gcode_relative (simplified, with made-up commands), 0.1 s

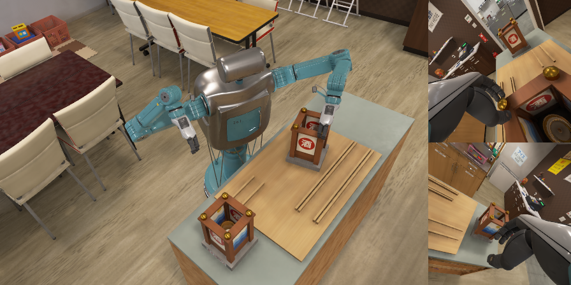R 400 -360 1155, 0 1 -100, 100 0 0, 35, tips 15 22 124, 24 72 125, 7 71 125. L 522 200 1053, 0 1 -100, -70 71 1, 31, tips 15 -24 124, 24 -71 125, 7 -71 125. Base. Camera 1278 -567 2101, -65 22 -73, 42 90 -10

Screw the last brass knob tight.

T1 G91 G1 X0.0 Y0.0 Z0.0 A0.0 B0.0 C0.0 S34.7
T2 G91 G1 X0.4 Y-0.4 Z-0.2 A-0.1 B0.3 C11.2 S32.7
